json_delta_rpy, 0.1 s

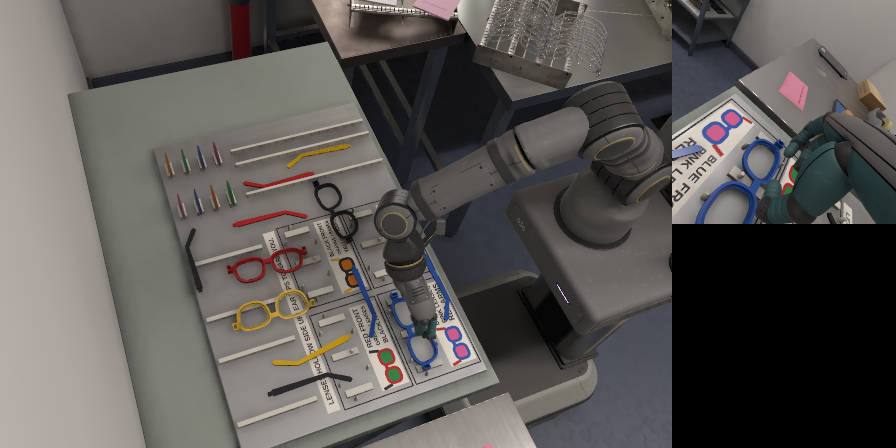R 466 82 74, -8 0 -100, 2 100 -1, 18, tips 14 18 91, 14 60 92, 5 37 62. Base. Camera 833 413 1088, -25 -46 -85, -93 36 9

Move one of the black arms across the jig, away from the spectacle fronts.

{"arm": {"position": {"x": -1.7, "y": 0.0, "z": 0.9}}, "base": {"forward": 8.7, "left": 0.0, "turn_left": 0.0}}
